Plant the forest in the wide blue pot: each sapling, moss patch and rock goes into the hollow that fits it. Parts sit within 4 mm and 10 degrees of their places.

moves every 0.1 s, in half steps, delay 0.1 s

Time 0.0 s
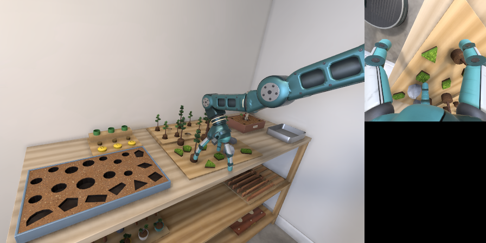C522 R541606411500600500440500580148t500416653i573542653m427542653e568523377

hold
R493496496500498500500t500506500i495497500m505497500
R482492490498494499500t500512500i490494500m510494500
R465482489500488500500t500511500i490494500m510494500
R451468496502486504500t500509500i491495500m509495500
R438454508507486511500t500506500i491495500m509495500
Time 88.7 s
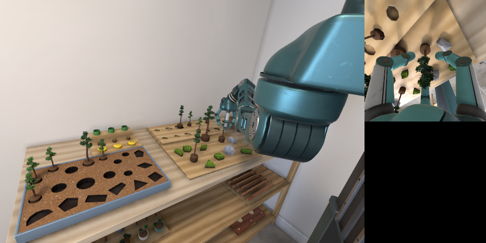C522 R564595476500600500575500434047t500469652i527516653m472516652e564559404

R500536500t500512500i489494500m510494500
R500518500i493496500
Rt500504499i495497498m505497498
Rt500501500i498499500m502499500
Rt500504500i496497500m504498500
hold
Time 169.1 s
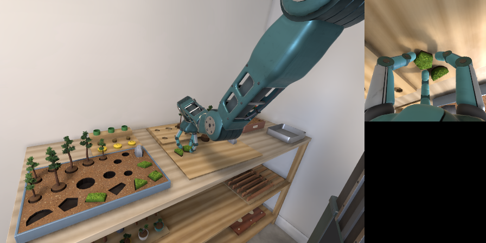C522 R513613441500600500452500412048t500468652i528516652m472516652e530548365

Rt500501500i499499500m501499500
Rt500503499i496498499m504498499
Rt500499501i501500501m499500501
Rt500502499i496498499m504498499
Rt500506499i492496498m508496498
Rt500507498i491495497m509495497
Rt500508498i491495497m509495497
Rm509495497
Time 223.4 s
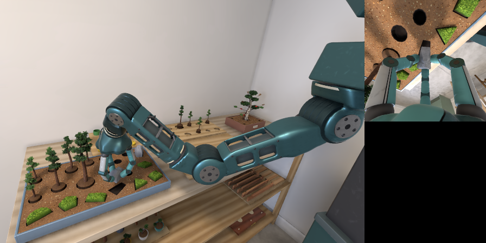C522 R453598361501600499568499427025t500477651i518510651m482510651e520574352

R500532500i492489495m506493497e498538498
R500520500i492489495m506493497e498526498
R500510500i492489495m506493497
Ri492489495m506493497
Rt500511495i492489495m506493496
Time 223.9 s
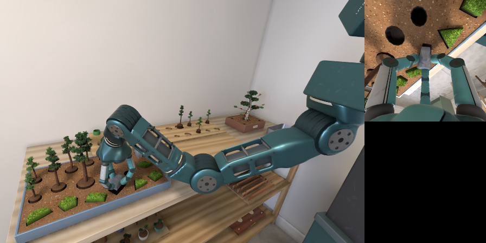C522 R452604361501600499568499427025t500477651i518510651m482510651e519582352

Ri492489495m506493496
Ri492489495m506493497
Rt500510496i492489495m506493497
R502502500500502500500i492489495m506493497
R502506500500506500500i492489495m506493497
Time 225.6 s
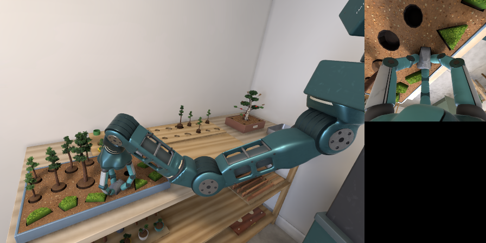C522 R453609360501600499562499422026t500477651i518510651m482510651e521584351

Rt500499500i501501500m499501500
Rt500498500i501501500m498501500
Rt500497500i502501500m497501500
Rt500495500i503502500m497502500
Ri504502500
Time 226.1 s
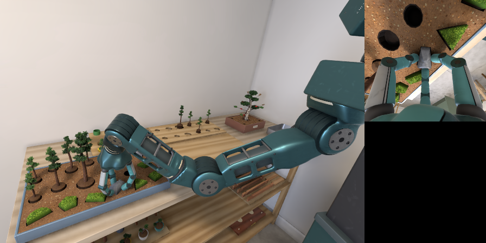C522 R453609360501600500562499422031t500475651i520512652m480512652e521584351

R502498500t500496500i502501500
R502486500
R500470500t500497500i503502500m496502500
R498448502t500494501i508505501m492505501
R501434506m492505501
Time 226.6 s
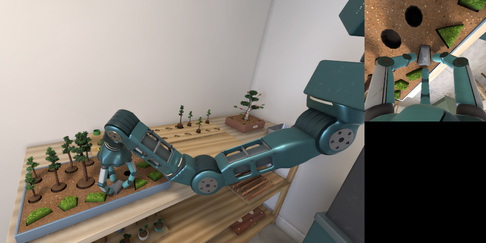C522 R453605360501600499562499422040t500469651i524514652m476514652e520582351

R505434517500502502500
R512444535502504500500i503502500m497502500
R518458562502506500500t500499500
R522466585502508502500
R529476601502510502500
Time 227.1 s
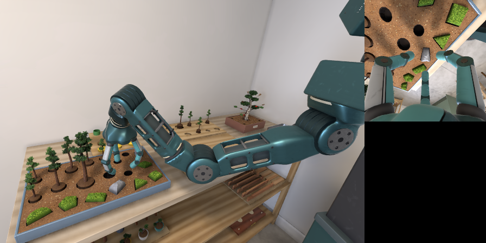C522 R455591369500600500560500420055t500464652i531518652m469518652e517576354

R532478608502510502500
R535478610504510501500
R532476608505510503500
R532478606505510503500
R534480608502510502500
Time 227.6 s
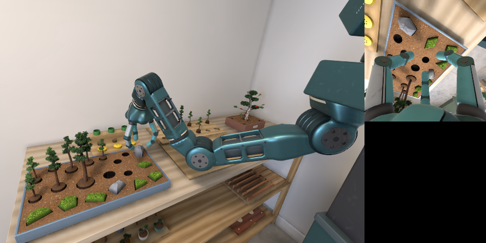C522 R464585397498600503552504415055t500464652i531518652m469518652e518577370

R536482609502510502500
R536482608505510503500
R536482608505510503500
R536480608505510503500
R536480608503510504500
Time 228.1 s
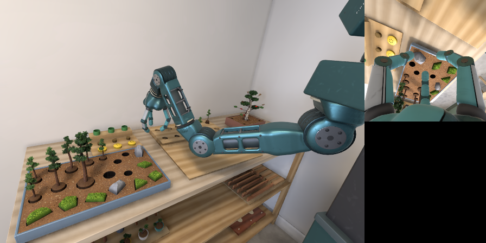C522 R473580424496600506544507411055t500464652i531518652m469518652e522575386

R536482608503510504500
R536482608503510504500
R538482607505510503500
R538482607505510503500
R538482607505510503500
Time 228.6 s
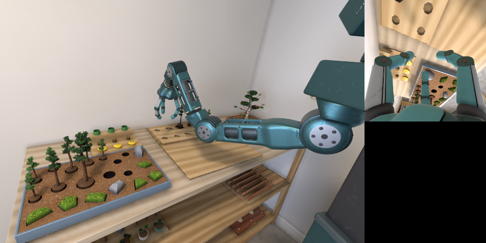C522 R483576452494599509536511407055t500464652i531518652m469518652e528569403

R538482607505510503500
R538482607505510505500
R540486607505510505500
R540488607505508505500
R540494607505508505500
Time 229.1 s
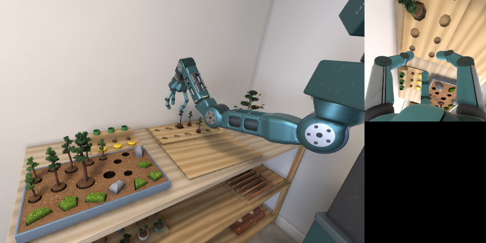C522 R493572479492599513527515405055t500464652i531518652m469518652e537560417

R537498603507508507500
R534504594507508507500
R530510580507508507500
R522512559
R515510540503504504500
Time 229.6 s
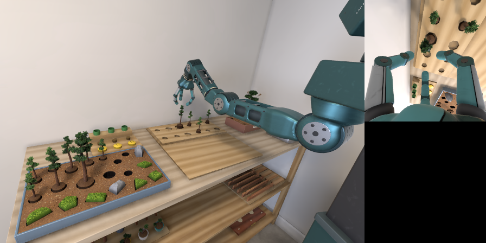C522 R502573503488598518520520404055t500464652i531518652m469518652e546548426

R506504521
hold
hold
R498500498502500500500
hold
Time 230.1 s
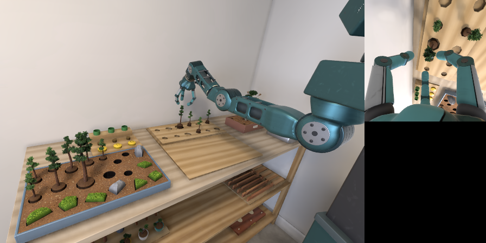C522 R503573507487597519519521404055t500464652i531518652m469518652e548545428

hold
R501510504
R501522508
R501542508
R501556504
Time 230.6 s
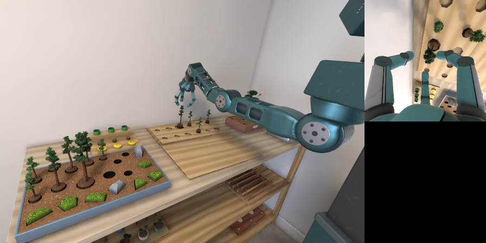C522 R503576508487597519519521404055t500464652i531518652m469518652e548546428

R498574500
R498580500t500503500i498499500m502499500
R500576500t500508500i493496500m507496500
R500566500t500512500i490494500m510494500
R500550500t500512500i490494500m510494500
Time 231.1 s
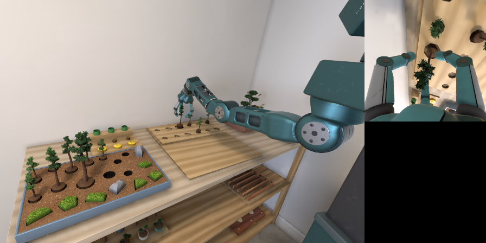C522 R503595508487597519519521404047t500469652i528516652m472516652e549558427

R500536500t500512500i490494500m510494500
R500518500t500505500i495497500m505497500
Rt500504499i494497498m505497498
Rt500502500i498499500m502499500
Rt500504500i496498500m504498500
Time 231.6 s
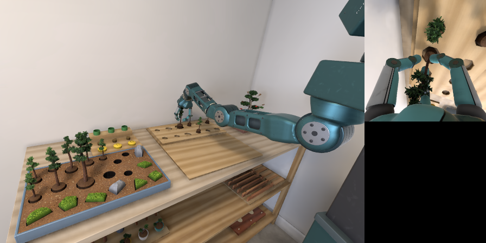C522 R503601508487597519519521404021t500481652i517510652m483510652e550562426

hold
Rt500504500i496498500m504498500
Rt500505500i496498500m504498500
Ri496498500m504498500
Rt500505500i496498500m504498500
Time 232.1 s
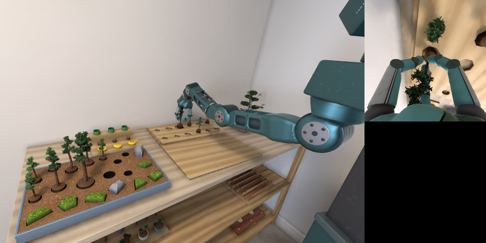C522 R503601508487597519519521404010t500488652i512507652m488507652e550562426

Rt500505500i496498500m504498500
Rt500505500i499500500m500500499
Rt500505500m500500499
Rt500502498i495497497m505497497
Rt500503497i490494495m510494496
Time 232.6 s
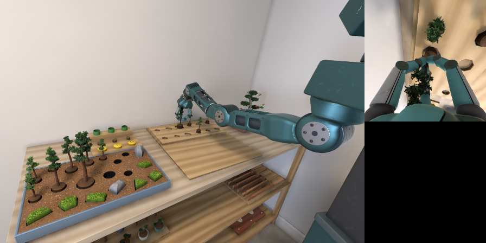C522 R503601508487597519519521404004t500494653i511506653m489507652e550562426

Rt500505496i488493493m513493494
hold
hold
R500486500
R500470498
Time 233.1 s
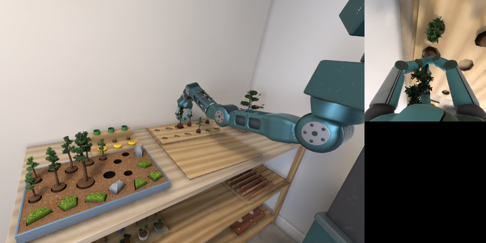C522 R503601508487597519519521404001t500496650i509505652m491505652e550562426

R495450495500498500500t500503498m511493493
R492446487
R479450471500496498500
R465462451498494498500i489493493
R452474429497490496500
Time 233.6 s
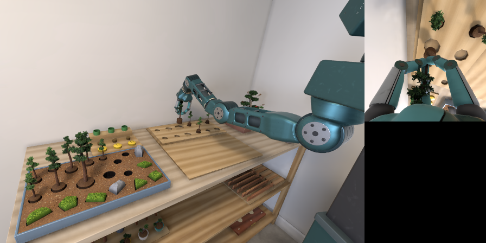C522 R500589504487597519521521404001t500495650i509505652m491505652e548558426

R443482414497488496500i489493493
R440484405497486496500i489493493m511493493
R441484404496486499500i489493493
R441486404498486498500t500503499i489493493
R441488402498486498500i489493493
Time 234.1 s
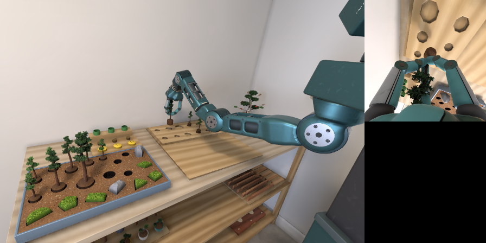C522 R485585482487598515532518407001t500495650i509505652m491505652e539564417

R443490402498486498500i489493493m511493493
R443490402498486498500i489492494m512493493
R443490402498484498500i489492494
R443490400498484498500t500502499i489492494
R445492402498486498500i489492493
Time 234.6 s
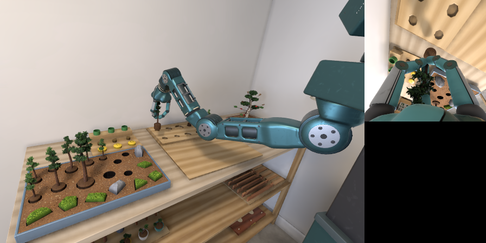C522 R470582457487598512544517412001t500495651i509505653m491505652e530568405

R445492402498486498500i489492493
R445492402498486498500i489492493
R447492399498486498500i489492493m512492493
R448494397498486500500i489492493m512492493
R452498396498484500500i489492493m512492493
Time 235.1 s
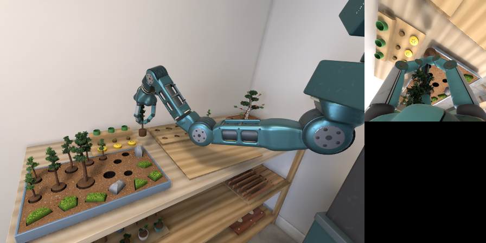C522 R456580432487599509555515418001t500495651i509505653m491505652e521567392

R458504395500484498500i489492493
R462510395499486496500i489491493
R468518392497486496500i489491493m512492492
R472524393497484496500i489491492m512492492
R476528392497484496500i489491492m512492492
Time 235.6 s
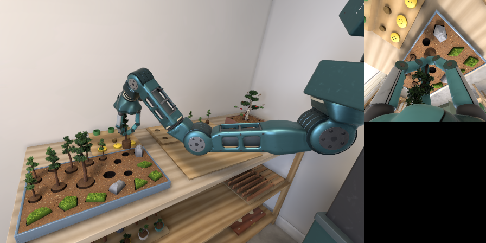C522 R446583404488599507565513425001t500495651i509505653m491505652e516567377

R479528396499486494500i489491492m512492492
R483528408499488494500i489491493m512492492
R485524421499488496500i489491493m512492492
R488520441498492498500i489491493m512492492
R491514459498494500500i489491493m512492492
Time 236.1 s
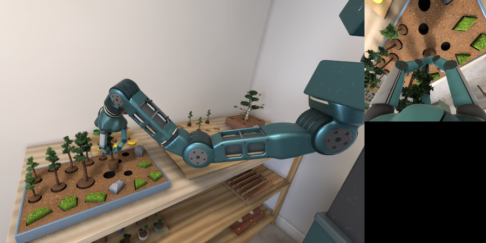C522 R441590381492600505574510434001t500495651i509505652m491505652e514569363

R497508480i489491493m512492492
Ri489491493m512492492
Ri489490492m512491492
Ri489490492m512491492
Ri489490492m512491492
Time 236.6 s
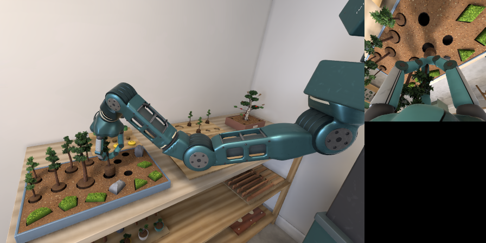C522 R440591377491600504575509435001t500495651i509505652m491505652e514570360

Ri490490493m512491492
R498500502i490490493m512491492
R497504505i490490493m512491492
R495506507i490490493m512491492
R495508507i490490493m512491492
R495508507i490490493m512491492
